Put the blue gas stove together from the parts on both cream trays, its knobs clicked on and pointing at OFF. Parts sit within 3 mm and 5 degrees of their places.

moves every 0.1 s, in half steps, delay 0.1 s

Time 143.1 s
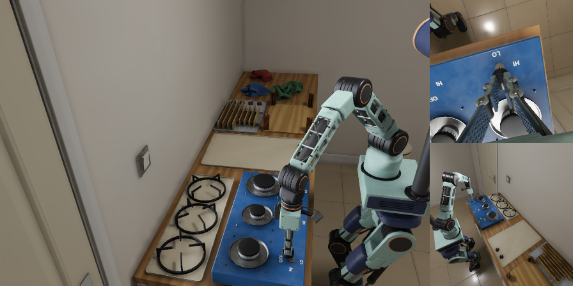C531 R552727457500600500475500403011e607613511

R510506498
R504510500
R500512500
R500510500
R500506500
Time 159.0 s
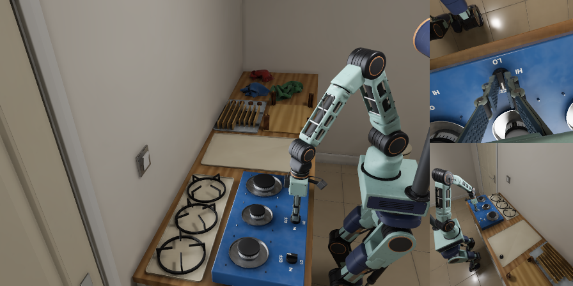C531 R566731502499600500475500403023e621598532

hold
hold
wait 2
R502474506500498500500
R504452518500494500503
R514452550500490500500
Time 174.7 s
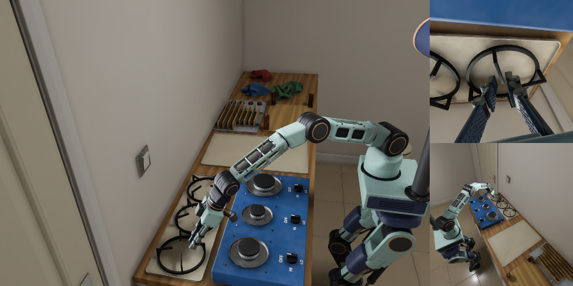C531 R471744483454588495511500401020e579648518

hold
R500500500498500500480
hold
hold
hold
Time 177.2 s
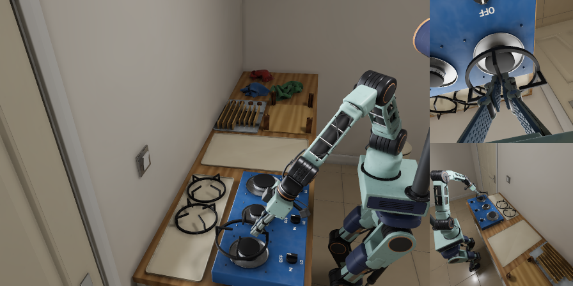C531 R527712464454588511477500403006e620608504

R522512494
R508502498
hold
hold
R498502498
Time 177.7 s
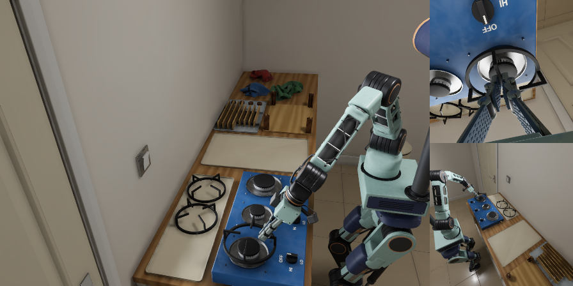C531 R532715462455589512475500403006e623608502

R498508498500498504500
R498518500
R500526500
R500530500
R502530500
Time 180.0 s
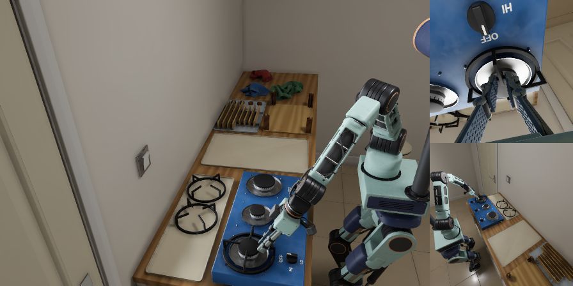C531 R531727462454588511476500403018e620612497

R496450506498496500503
R482440528498488496500
R464448552500482494500
R448468570500480494500
R442492580500478494500
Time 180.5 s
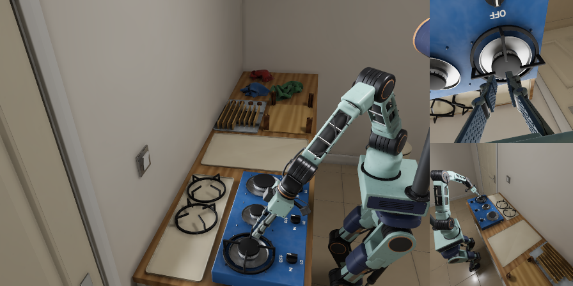C531 R526714470456589506486500401021e620607507

R440510582498478492500
R440516582498478492500
R440520582500478494500
R442522580502478494500
R440522582502478494500
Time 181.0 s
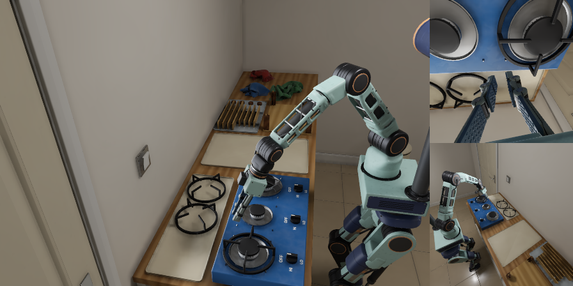C531 R508718495463593497508500400021e605609527

R442524582500478494500
R444528580500478494500
R442530580502478494500
R442532578502478494500
R444534578502478494500
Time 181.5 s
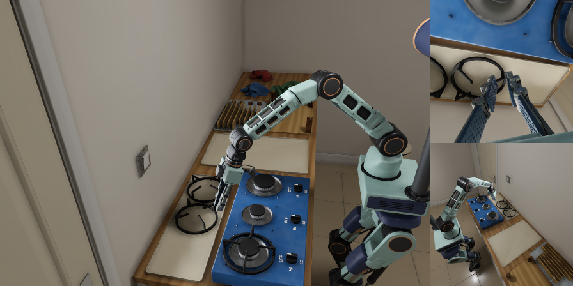C531 R492726517471595491528500404021e590622544

R448536574502478496500
R452536566502480496500
R462530552502486498500
R474522536502490500500
R488510518502494500500
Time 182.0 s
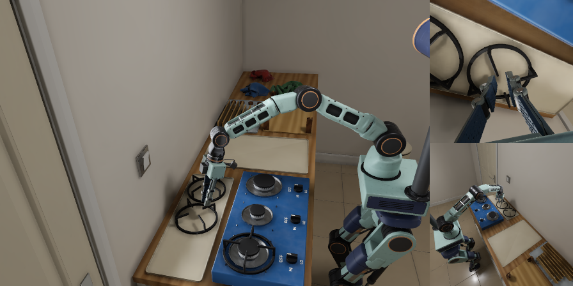C531 R481735533476596488543499410021e581636553

hold
hold
hold
R502520500
R502540500
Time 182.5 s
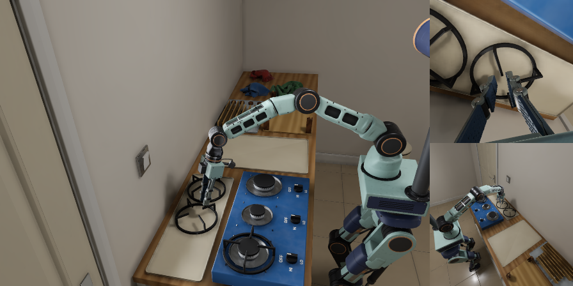C531 R481737534477597489544500410021e579639553

R502540500
R500524500
R500512500
hold
hold
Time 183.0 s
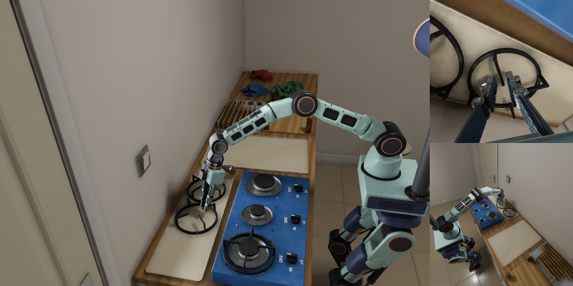C531 R481743534477597489544500410021e578642554

R500500500500500500479
hold
hold
hold
hold
hold
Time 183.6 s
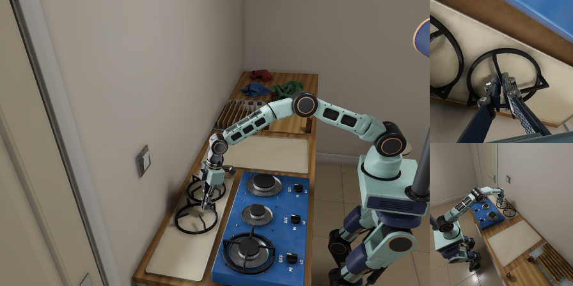C531 R481743534477597488545500410006e578642554

hold
hold
R500482500
R504462500500504500500
R510434496500510502500
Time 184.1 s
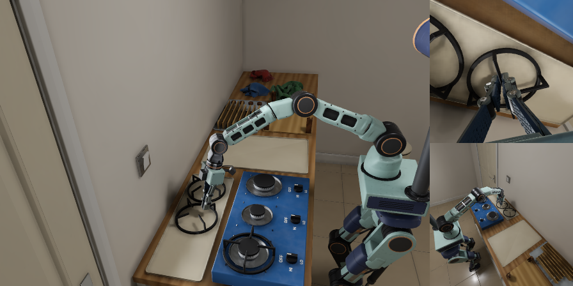C531 R481742534478597489544500410006e579640553

R524416490500518502500
R544416480498524502500
R562426474498524502500
R574442470500524500500
R582452466500526498500e564428476
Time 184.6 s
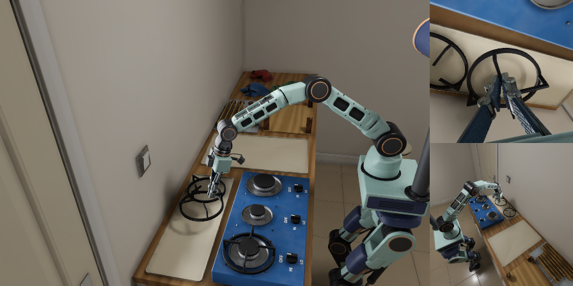C531 R492722530474596493526500403006e593618548

R586464464500526498500
R588470464498524500500
R590474462500524500500
R592480464500526500500
R592486462500526500500
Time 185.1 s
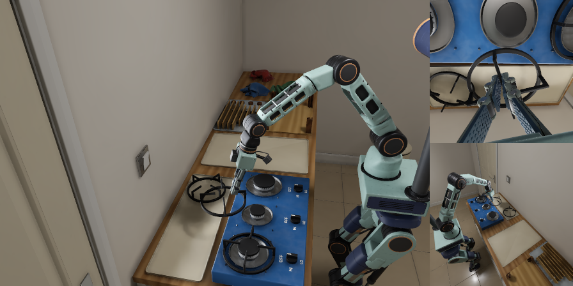C531 R513714521473596499503500400006e608605541

R592492462500524498500
R586498464500522498500
R578504468500520500500
R562506476500516500500
R542508482500512500500
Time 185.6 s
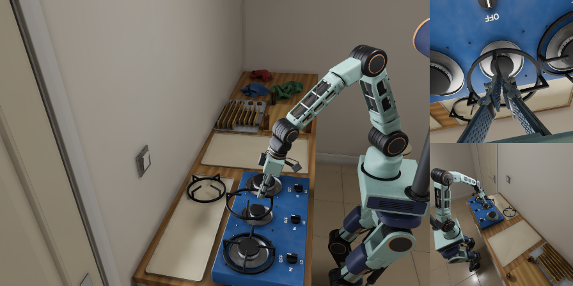C531 R539713510474596506479500402005e626596534

R520504492500506500500
hold
hold
hold
R498506500500500502500
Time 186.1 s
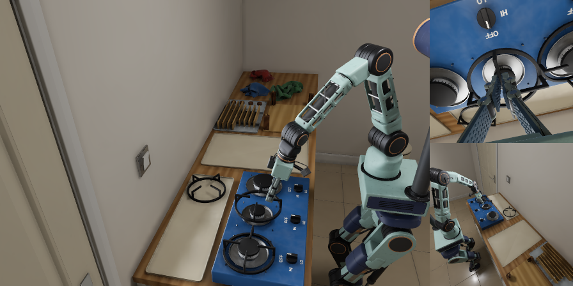C531 R543714509475597507475500403005e627595533

R498514500
R498522500
R500526500
R500528500
R502528500
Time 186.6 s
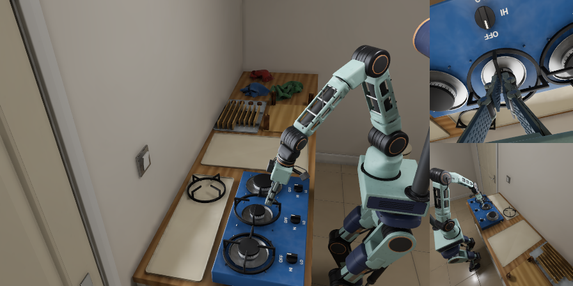C531 R543719508475597506475500403005e624597532

R500520498
R500514500
R500506500
hold
hold
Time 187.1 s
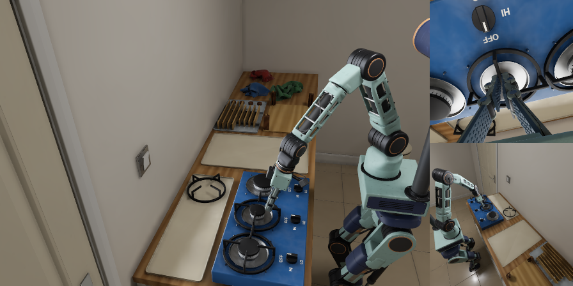C531 R543725508475597506475500403005e621599531

hold
hold
R502504500
R502508500
R502506500
R500504500500500500512
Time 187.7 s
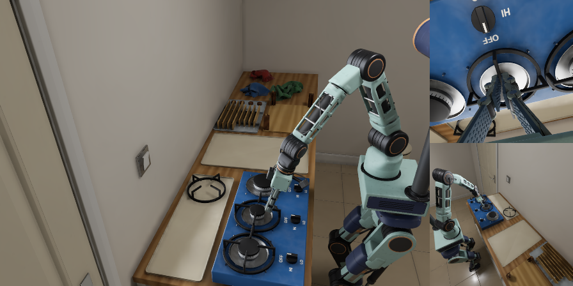C531 R543726508474596507475500403006e620599530

R500500500
hold
hold
hold
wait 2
R500474502
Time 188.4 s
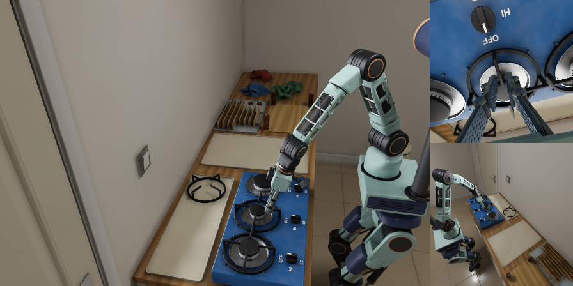C531 R543726508474596507475500403018e620599530

R496448508500502498503
R476442528498510498500
R452452550498514496500
R434474568498518496500
R430498574498518496500
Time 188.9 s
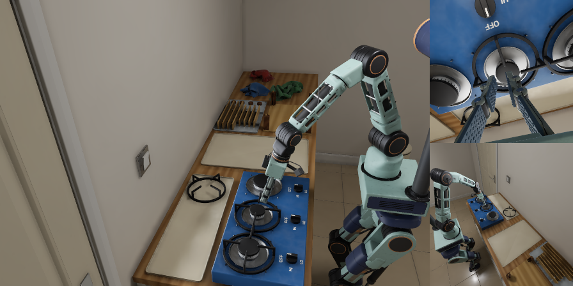C531 R535714516477597507467499406021e620598535

R430514576500518496500
R428522576500518496500
R428526574498518498500
R428528576498516498500
R432530576498516498500
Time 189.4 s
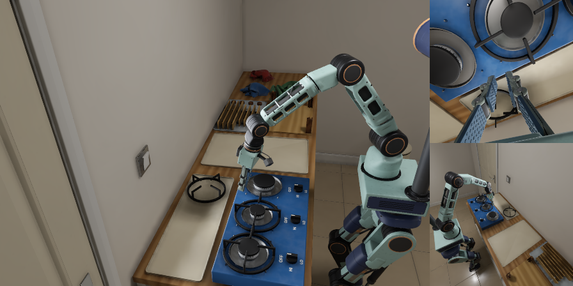C531 R516719537483598510451500413021e603609541

R430532576498518498500
R430534574498518498500
R432538572498518498500
R436540568498518498500
R440538562498516500500
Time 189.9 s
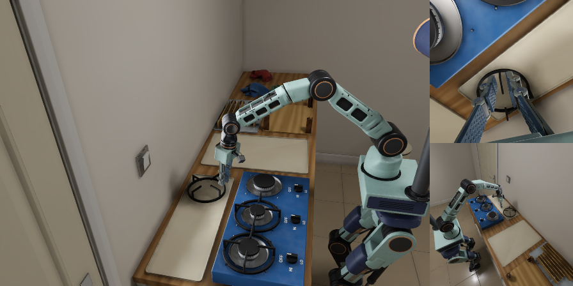C531 R497729558488599510437500422021e585628549

R454532550498512500500
R468522534500508500500
R482510516500504502500
hold
R500500500
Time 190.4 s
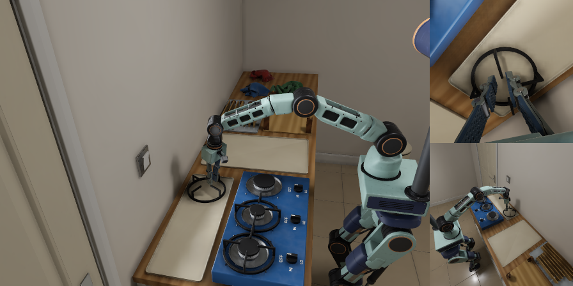C531 R488735568491599510431500428021e579640552

hold
R500504500
R500518500
R502536500
R500536500
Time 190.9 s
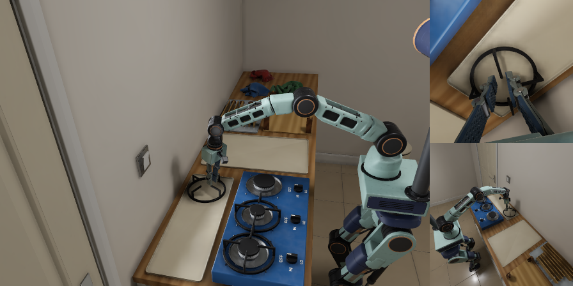C531 R488738568490599510431500428021e578641553

R500524500
R500512500
hold
hold
R500498500500500500479
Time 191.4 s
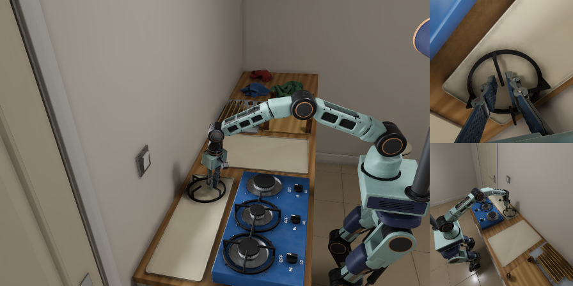C531 R488743568490599510431500428021e577642553

hold
hold
hold
hold
hold
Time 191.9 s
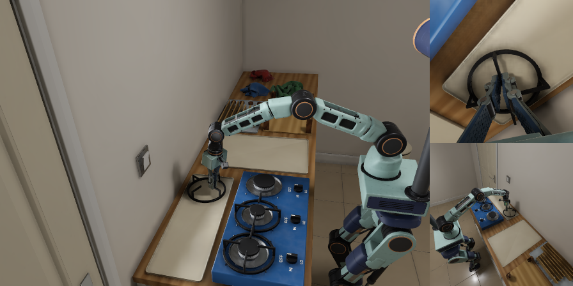C531 R488743568490599510431500428006e577642553

hold
hold
R500482500
R504464498
R520438496502494502500
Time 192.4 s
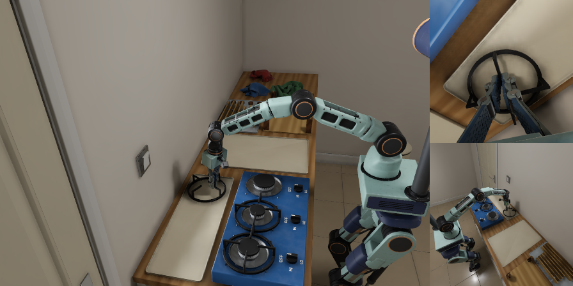C531 R488741568490599509431500428005e578642553

R542424492502486502500
R560422488502482502500
R572432486500482500500
R582440484500482498500
R584444484502482498500
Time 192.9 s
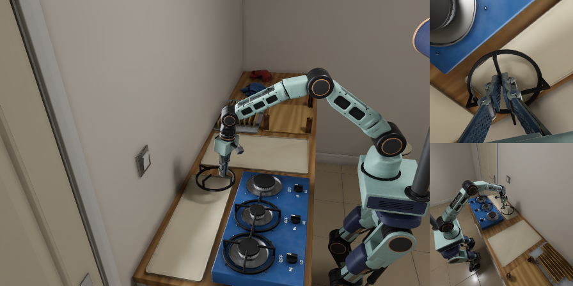C531 R505722565488599508443499418005e594617552

R586448482502482500500
R588452482500482500500
R590460484500482498500
R592468484500482498500
R594480482502482498500
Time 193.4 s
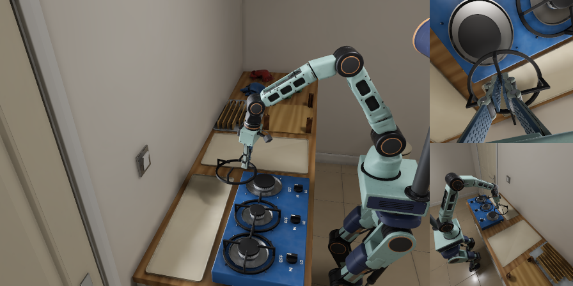C531 R527711560487599506457500410005e612602551

R596490482502482500500
R590506482500484500500
R580516484500486498500
R560520490500488498500
R542518492500490498500
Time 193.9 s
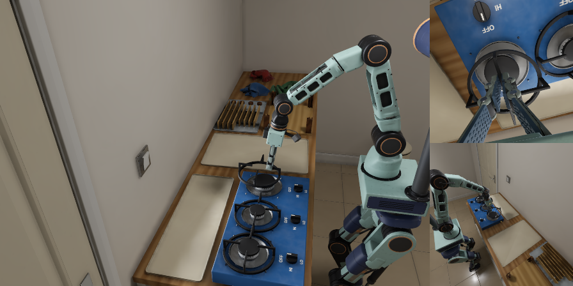C531 R552712555486599504473500404005e634592548

R520510496
hold
hold
hold
R502502500498500502500
